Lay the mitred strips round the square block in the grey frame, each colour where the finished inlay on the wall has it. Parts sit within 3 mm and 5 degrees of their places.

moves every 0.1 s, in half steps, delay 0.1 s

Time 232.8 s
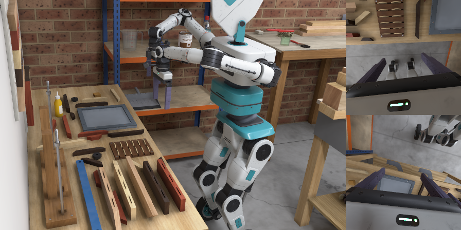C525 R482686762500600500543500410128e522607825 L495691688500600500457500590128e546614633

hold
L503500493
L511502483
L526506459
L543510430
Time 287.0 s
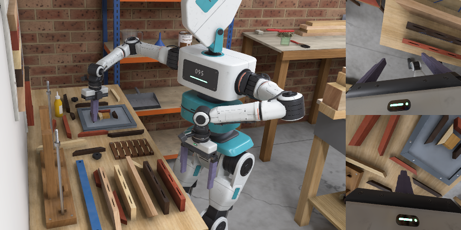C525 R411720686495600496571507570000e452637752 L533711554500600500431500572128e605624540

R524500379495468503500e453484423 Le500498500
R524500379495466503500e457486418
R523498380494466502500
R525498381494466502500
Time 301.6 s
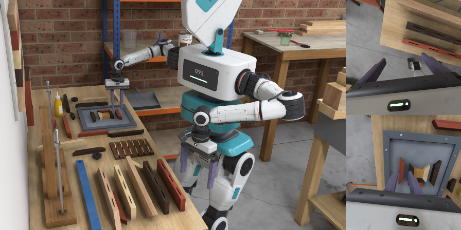C525 R432726744500600499403500477034e498644779 L533711554500600500431500572128e605624540

R458474410502570499500
R457492404500576500500e407498467
R455502405500578500500e411502462
R455504405498578501500
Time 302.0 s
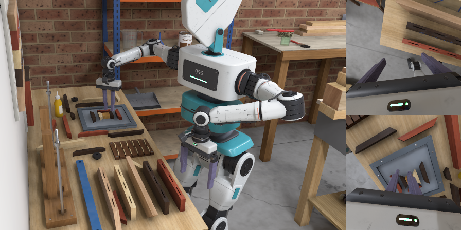C525 R422722722500600501407500537029e476643772 L533711554500600500431500572128e605624540

R457510404498578501500
R457516404498578501500
R457520408498576501500
R463518417498568501500
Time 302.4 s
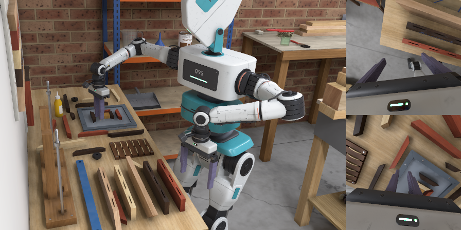C525 R412725701500600500443500582029e457638758 L533711554500600500431500572128e605624540

R474512441498548501500
R485508467498528501500
hold
R499500498
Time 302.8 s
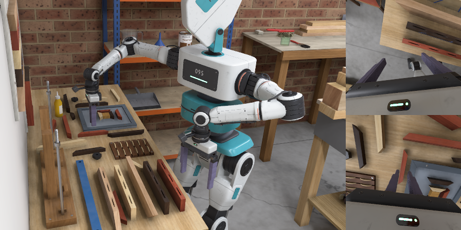C525 R408727692500600500465500594029e450637751 L533711554500600500431500572128e605624540

R500500500500500500500
hold
R500500500
R500502500
R499514498500502500500
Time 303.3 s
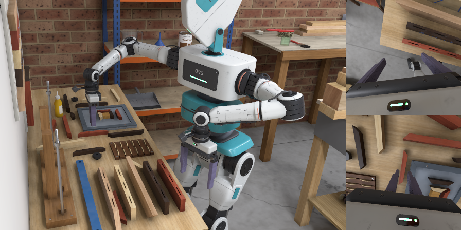C525 R408727692500600500465500594029e450637750 L533711554500600500431500572128e605624540

R501530497501504502500
R501542497
R499548498500502500500
R497540499
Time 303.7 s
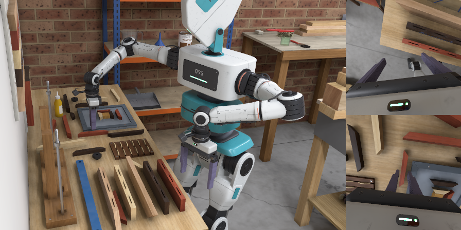C525 R408733692500600500467500594029e449637749 L533711554500600500431500572128e605624540

R500528500500500500470
R501516502
R500506500
hold
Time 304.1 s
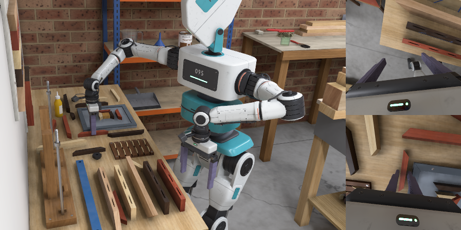C525 R408740692500600500467500594021e447638746 L533711554500600500431500572128e605624540

hold
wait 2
R500490500
R500474500
R498454504500506500500
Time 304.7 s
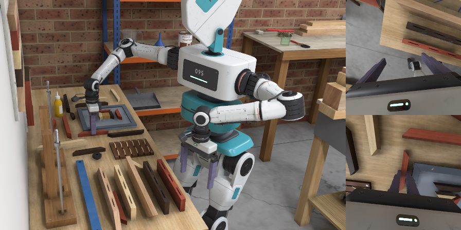C525 R408739692500600500467500594018e447638746 L533711554500600500431500572128e605624540

R495440515500516500500
R490438533500534500500
R484444549500550500500
R481464555500560500500
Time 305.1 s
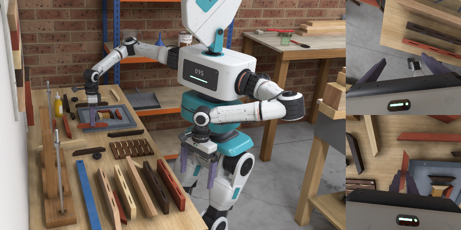C525 R407726697499600500485500599018e453637754 L533711554500600500431500572128e605624540

R479484559500564500500
R480496561500566500500
R481500562500566500500
R480502561500564500500e519508514
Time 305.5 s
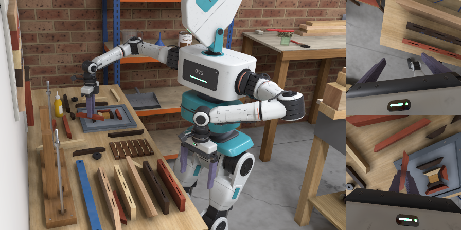C525 R403722708500600500528501596018e457638758 L533711554500600500431500572128e605624540

R480502561502564499500e518510512
R480502561502564499500e514508510
R480504561501564502500e511506510
R479504559501562502500
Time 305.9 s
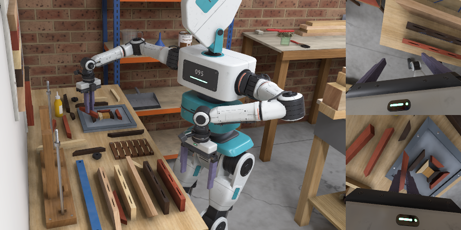C525 R398722723500600500575500567018e461640762 L533711554500600500431500572128e605624540

R482504552500556500500
R488502536500540500500
R494502520501522502500
R497500509
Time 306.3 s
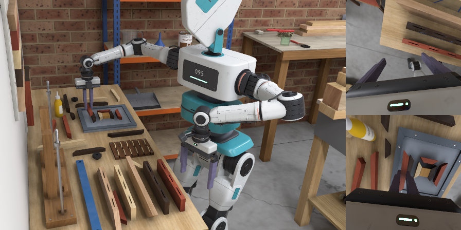C525 R394723733500600500593500536018e462640763 L533711554500600500431500572128e605624540

R499500503500502500500
hold
hold
R501516497
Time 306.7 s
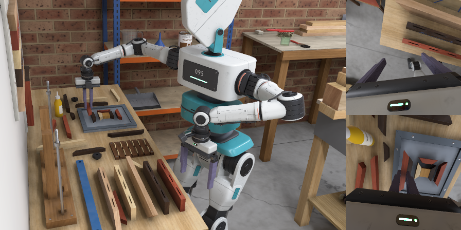C525 R394723734499600500594501533018e462640763 L533711554500600500431500572128e605624540

R501534497502500499500
R503544501
R504542502
R512528504
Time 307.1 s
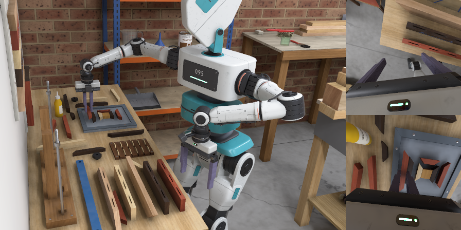C525 R395730734500600501594500533018e460639761 L533711554500600500431500572128e605624540

R522514507
R527506509
R524500508
R516498506499500498500
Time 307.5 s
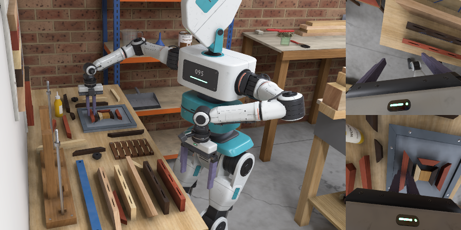C525 R399734735500600501594500533018e463640763 L533711554500600500431500572128e605624540

hold
R490500495
R476502492
R476510492
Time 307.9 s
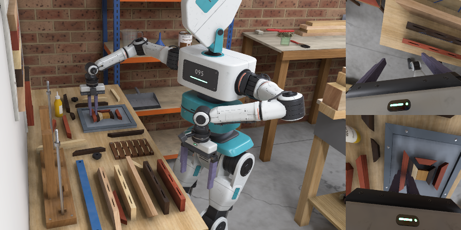C525 R400734736500600500594500533018e464640764 L533711554500600500431500572128e605624540

R484516494500500500516
R491512497
R497508499
hold
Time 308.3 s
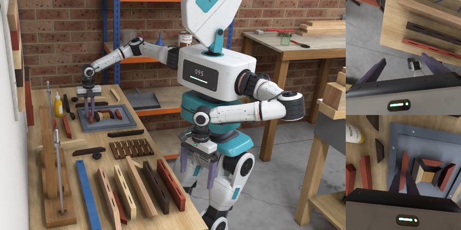C525 R396736734501600500594499533018e459639760 L533711554500600500431500572128e605624540

hold
hold
hold
hold
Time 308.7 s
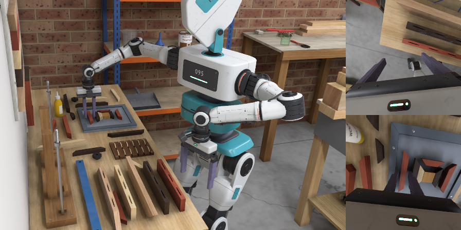C525 R396737734501600500594499533034e459639760 L533711554500600500431500572128e605624540

hold
R500486500
R500470500
R500454500
R500440500e520508513
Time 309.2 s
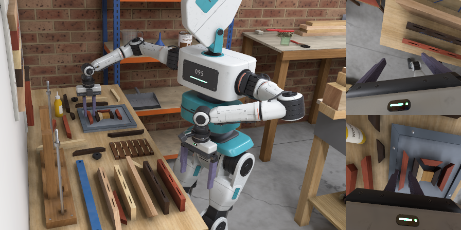C525 R396732734501600500594499533034e461639762 L533711554500600500431500572128e605624540

R498434501
R499436498500500500500
R500450500
R500466500
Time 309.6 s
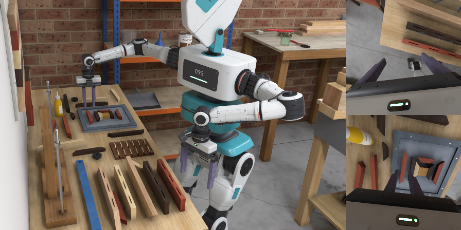C525 R396720734500600500594500533034e464640764 L533711554500600500431500572128e605624540

R500484500
R500494500
hold
hold
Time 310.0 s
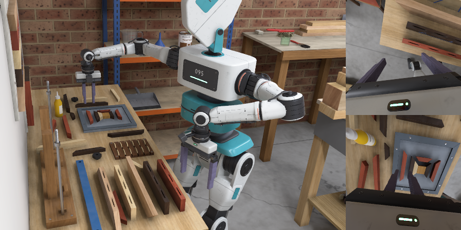C525 R396715734500600500594500533034e464640764 L533711554500600500431500572128e605624540

B500500499
B500500489
B500500472
R501502502 L498500501 B500500457
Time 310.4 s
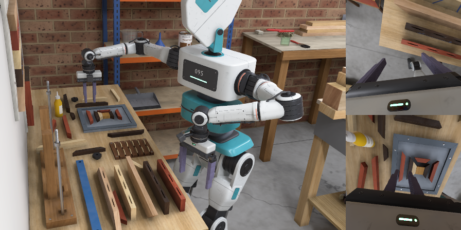C525 R397715738500600500595500531034e465640765 L531711554500600500432500574128e603624539

R502502503 B500500452
L498500501 B500500458
B500500474
L502500499
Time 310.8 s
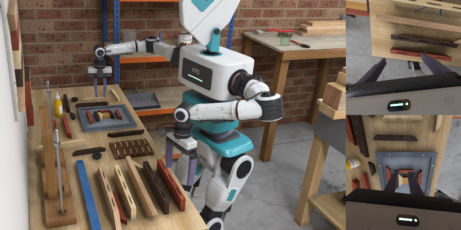C525 R408715760500600500598500518034e479640778 L516711560500600500443500582128e585624535

R498498497
R498500497
hold
hold
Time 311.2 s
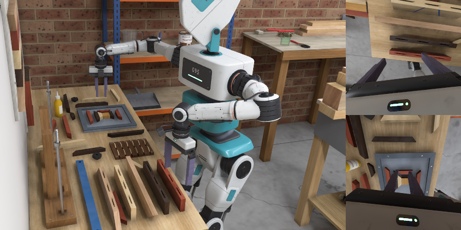C525 R408715760500600500598500518034e481640779 L516711560500600500443500582128e584624535

hold
R490500495501498502495
R475504487503496501500
R448512472507490500500
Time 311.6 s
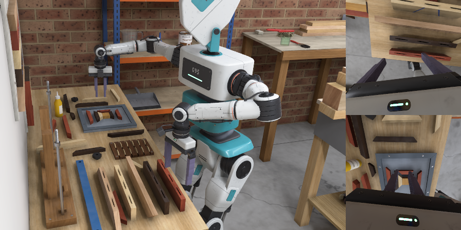C525 R407715759500600501598500519034e480640778 L516711560500600500443500582128e584624535

R420520457511484502500
R404526448513482506500
R400532445513482506500
R400536448513482506500
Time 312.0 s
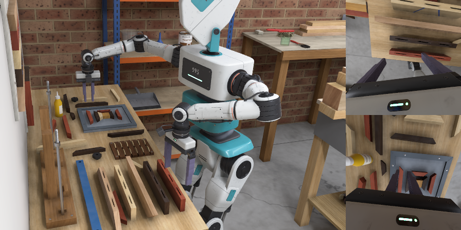C525 R389720749498600508595499530029e464636766 L516711560500600500443500582128e584624535

R407536453512482507500
R435526466509486506500
R465514482505492504500
R485506495
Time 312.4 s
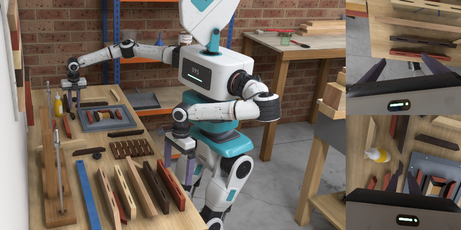C525 R373727740494599516591499541029e448639745 L516711560500600500443500582128e584624535

R494502499
hold
hold
R500514496
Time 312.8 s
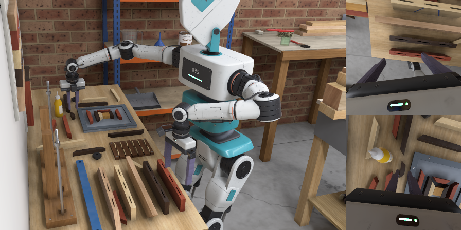C525 R372727740493599516591500541029e447640743 L516711560500600500443500582128e584624535

R497530492
R497542495
R498546501501500502500
R498538504
